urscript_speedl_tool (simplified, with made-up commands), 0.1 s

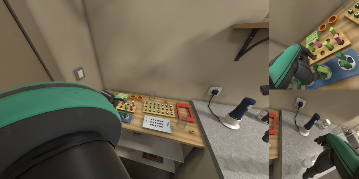R 492 312 193, 0 100 0, 78 0 63, 96, tips 15 -12 123, 21 106 124, 4 106 125, -13 107 122, -28 104 102. L -147 505 499, -10 99 4, -14 3 -99, 26, tips 15 -19 125, 16 -74 126, 6 -45 70, -10 -40 63, -21 -39 57. Base. Head 51 34. Camera 613, 0 57 82, 100 1 0

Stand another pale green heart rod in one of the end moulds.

right: speedl(in_tool([0.000, 0.000, 0.000, 0.00, 0.00, 0.00]), a=5)
right: rq_move(0)
right: set_thumb([0.000, 0.000, 0.000])
right: set_index([0.000, 0.000, 0.000])
right: set_middle([0.000, 0.000, 0.000])
right: set_ring([0.000, 0.000, 0.000])
right: set_little([0.000, 0.000, 0.000])
left: speedl(in_tool([-0.018, -0.136, 0.000, -0.15, 0.04, -1.24]), a=5)
left: rq_move(189)
left: set_thumb([0.000, 0.000, 0.000])
left: set_index([0.000, 0.000, 0.000])
left: set_middle([0.000, 0.000, 0.000])
left: set_ring([0.000, 0.000, 0.000])
left: set_little([0.000, 0.000, 0.000])
set_base([0.000, 0.000, 0.00])
set_head([0.00, 0.00])
